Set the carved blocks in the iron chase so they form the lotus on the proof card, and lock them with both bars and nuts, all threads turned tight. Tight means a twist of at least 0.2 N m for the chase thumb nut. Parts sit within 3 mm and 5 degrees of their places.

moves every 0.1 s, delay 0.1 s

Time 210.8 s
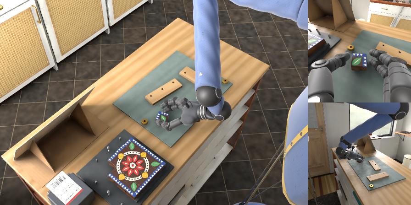C552 R513783455420553528534501594052t500462676i515536678m485536678e550670528

Ri500501500
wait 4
R501498497
hold
hold
hold
R503492497e507502506
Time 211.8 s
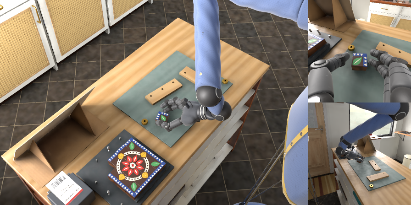C552 R513783455420553528534501594056t500460676i515538678m485538678e550670528

R506485497e522507515
R508481497499500498500e524503519
R507481496499500496500e522494518
R503487497498500493500e519490518
R500494498497500492500e519493516
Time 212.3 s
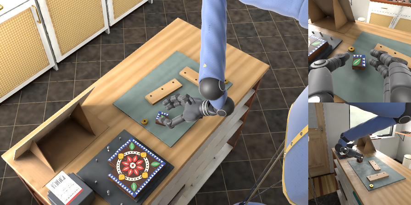C552 R515776454422556528534500594056t500460676i515538678m485538678e562674537

R499498496496499491500e527502516
R499498494496499491500e541515521
R500497489496499494500e540525514
R501496484497499498500e525525503
R498494484498498499500e520523498
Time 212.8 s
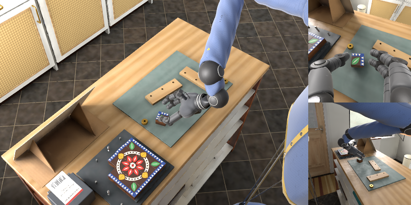C552 R515777455432569525535500594056t500460676i515539678m485538678e588685548

R498494491499499499500e525522500
R499493499499500499500e528518501
R501493504500500499500e529514501
Re518509500
R499494497500500500500
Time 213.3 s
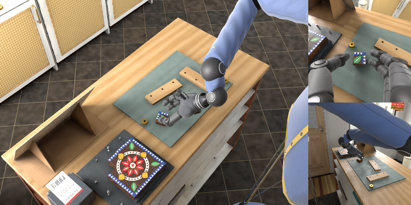C552 R515776454434571523534500594056t500460676i515539678m485538678e608703548

hold
hold
R500495498e512507496
Re518513495
R502497499e509504498
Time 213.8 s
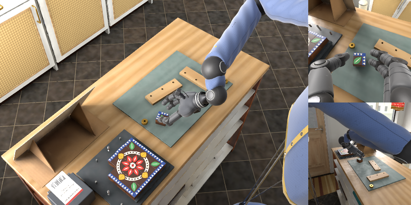C552 R515776454434572523534500594056t500460676i515539678m485538678e614709546

Re498495501
R500497498e498493501
Re499495501
Re499494502
Re499495502
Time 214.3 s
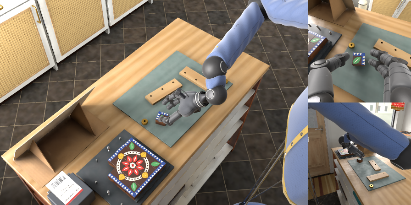C552 R515775454434572523534500594056t500460676i515539678m485538678e616712545

Re500495501
R500498498500500499500e500495501
Re499495501
hold
hold
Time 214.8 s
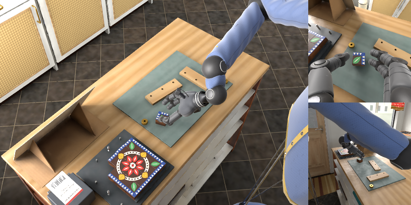C552 R515776454435572523534500594056t500460676i515539678m485538678e616711545

R500495499496498498500t500502500i500499500m500498500
R499493500492495496500t500506499i500495499m500495499
R498491501489493495500t500503500i500498500m500497500
R497491500487492494500t500499500m500501500
R497491500487491493500m500502500
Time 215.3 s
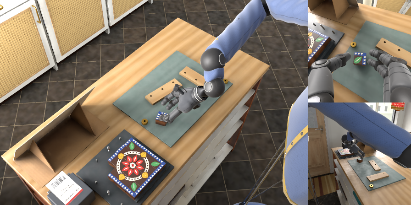C552 R515774454437577512528508596049t500464676i515536677m485535678e619706549

R496491501487490492500i500501500
R496492501488491491500
R497493500490492489500
R498496499495495487500
R498498499500498485500
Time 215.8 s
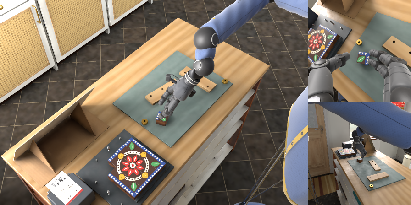C552 R513771454450585486516526595053t500462676i515537678m485537678e622695555

R497500498503500484500e450492492
R497500498504501484500e446485491
R498500498504502484500e445479490
R498501499505503484500e446476489
R498504498506503484500e446478485
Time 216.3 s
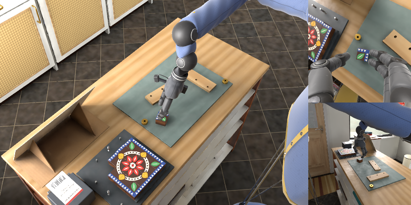C552 R513772454471595487521520596053t500462676i515537678m485537678e598688551

R498507498507504485500e447476483
R499507497507504487500e453474485
R499505498506504490500e461475486
R500503498504503494500e475481491
R501501499502501496500e487486496
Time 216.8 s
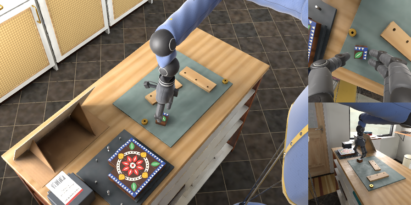C552 R512776455497600499532502595053t500462676i515537678m485537678e573676543

hold
hold
hold
hold
hold
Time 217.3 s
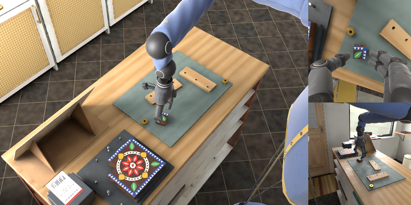C552 R512777455500600500533500595053t500462676i515537678m485537678e569672542

R500507498e499496501
R501515499e496491500
R501517499e495488500
R500513499e496489500
R501507499e499493501
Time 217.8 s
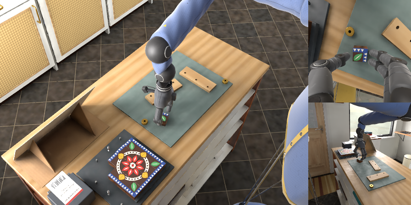C552 R512782455500600501532499595053t500462676i515537678m485537678e566669541

hold
hold
R501499499t500503500i500496500m500496500
Rt500504500m500495500
Rt500504500i500496500
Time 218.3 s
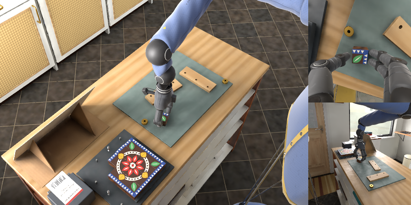C552 R512784455500600500532500595052t500462676i515536678m485536678e566667541

Rt500504500i500496500m500495500
Rt500500501i500501500m500499500
Rt500508498i500494499m500494499
Rt500520494i500485496m500485496
Rt500529488i500477493m500477492
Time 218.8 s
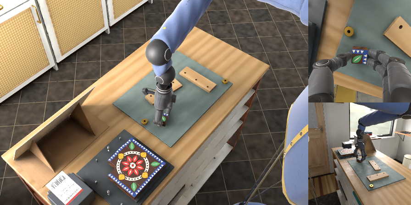C552 R512784455500600500532500595043t500467677i515532678m485531678e566667541

Rt500525491i500480494m500479493
Rt500524492m500480494
Rt500522493i500481495m500481495
Rt500521493i500482495m500482495
Rt500520494i500483496m500483495
R500497499t500518494i500485496m500484495
R500489499t500518495m500485496e498485502
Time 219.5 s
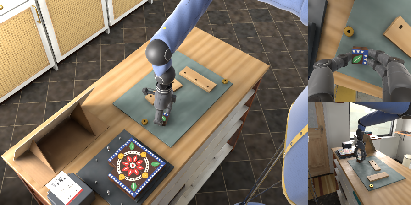C552 R512785455500600500532500595039t500469676i515530677m485530678e566667541

R500479498t500517495i500486496e494470502
R499469497m500486496e491457501
R497466495500498500500t500516495i500487496e488452497
R489474488500493500500i500487497e480459488
R479485479500487499500m500487497e473475481
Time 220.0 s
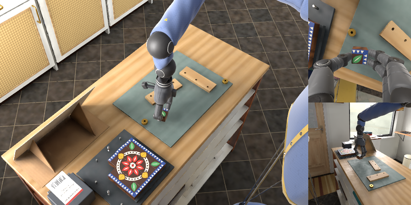C552 R512775454500600500532500595039t500469676i515530678m485530678e561650541

R469493470500481499500
R462498464500478500500t500516496
R460498461500476500500t500515496
R459498460500475500500
R459498460500475501500t500514496i500489497m500488497e463495459
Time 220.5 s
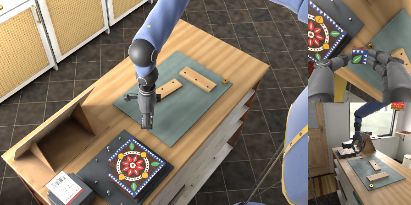C552 R494770438500600500497500600039t500468676i515530678m485530678e542643525

R460498460500475501500
R459497460500475501500t500513496m500489497
R459498460500475501500i500490497
R459499461500476501500
R460499461500476501500
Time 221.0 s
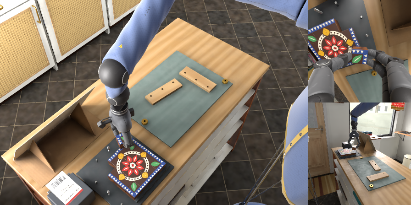C552 R472770417501600500451500587039t500468676i515530678m485530678e524640501

R465499465500479501500
R472500471500483501500
R482506481500488501500
R490511490500493502500
R497509497
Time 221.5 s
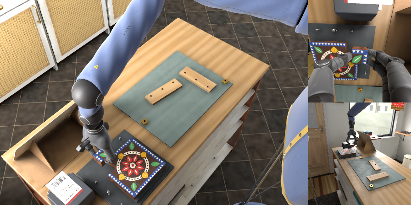C552 R455771402501600500425500566039t500468676i515530678m485530678e513639480

hold
hold
R501498498
hold
hold
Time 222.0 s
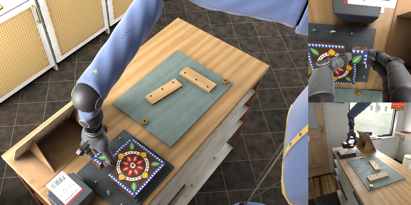C552 R453774400499600500423500563039t500468676i515530678m485530678e513641479

hold
hold
hold
R501505499
R501512499
R500517499
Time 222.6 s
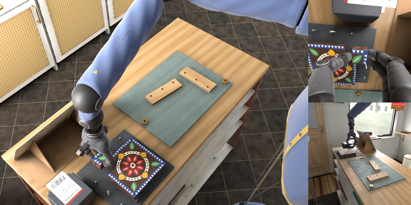C552 R454776400499600500423499563039t500468676i515530678m485530678e512641479

R500517499
R501515499
R501511499
R501505500
R501502500t500510498i500491498m500491498
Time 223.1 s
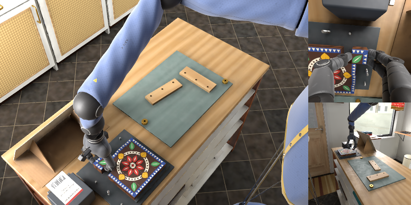C552 R453784400499600500423500563039t500468676i515530678m485530678e512647477

Rt500503499i500497499m500497499
R500499499t500499500i500501500m500501500
Rt500498500i500502500m500502500
R500499499t500497500i500503500m500503500
Rt500496500i500504500m500504500
hold
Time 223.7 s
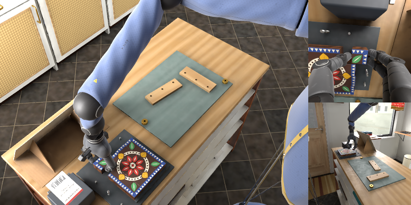C552 R453784400499600500423499563044t500465676i515532678m485532678e512648477

Ri500503500m500504500
R501499499500500499500
R500497500496500494500e498492495
R499495500492500490500e495479490
R498493500489500488500e495472487
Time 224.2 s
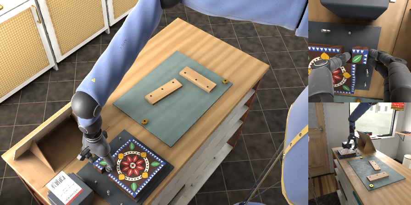C552 R453784401505600496423506563052t500462676i515537678m485537678e512646476

R499494499489500487500e493477484
R500494499489500487500e494485484
R502493498490500488500e496493485
R508495495493500493500e499497493
R513497492e500501500
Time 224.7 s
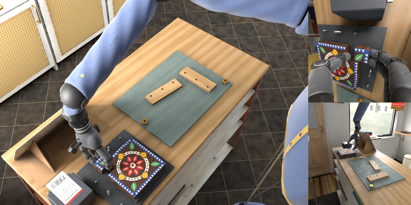C552 R454782400525595479427533560052t500462676i515537678m485537678e509635469

R514498492e501502502
R512500492500500500500e500504501
R509501494e500504500
R507500495e500504500
Re500501499
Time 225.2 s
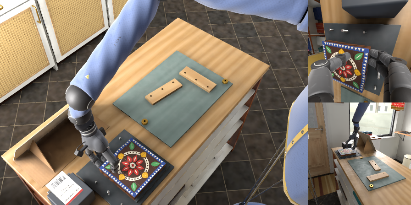C552 R460782397527593477428536559052t500462676i515537678m485537678e510634471

R502498497
hold
hold
hold
R500494500502500502500
R499489500504500505500
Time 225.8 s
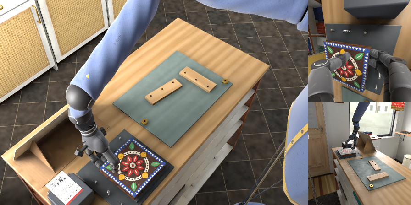C552 R460781396527593477428536559053t500462676i515537678m485537678e510634471

R500488499509500510500
R503491498513500515500
R504492497515500518500
R503492497517500520500
R503493496517500520500
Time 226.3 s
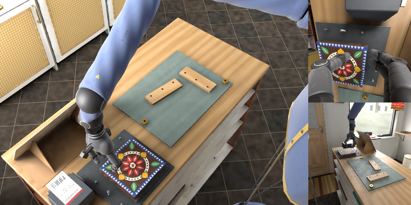C552 R460777397507600494423509563053t500462676i515537678m485537678e510623469

R503493496516500519500
R503494498515502517500
R503495498513505515500
R503497500509514509500e494518481
R504498502504524503500e495530495
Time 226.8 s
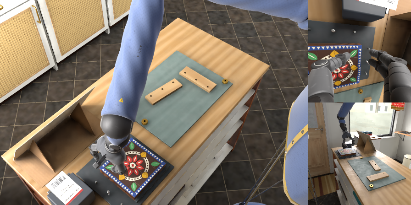C552 R460774397475595521429468563053t500462676i515537678m485537678e506615451

R505500505501533500500
R505500506501539500500e496521487
R505500506501541500500e496517485
R505499505501542499500e497515488
R505498506501542499500e498508488
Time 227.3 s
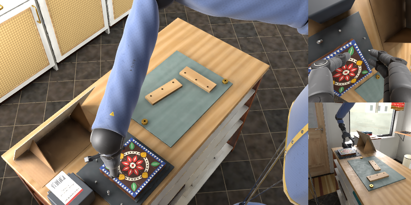C552 R462774400488593534471464589053t500462676i515537678m485537678e504627448

R506501507500542499500
R504497508500542500500
R505499509500541500500e500500498
R506500509500541499500e500496501
R505498507500541500500e502500510
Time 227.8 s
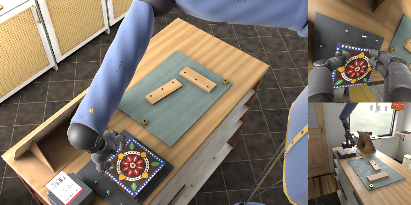C552 R466774404518593531548464580053t500462676i515537678m485537678e504631448

R507500508500542500500e504511524
R505498509500541500500e507516534
R506501510499541500500e510518542
R507499510499541500500e512511543
R506495509499542500500e515511549
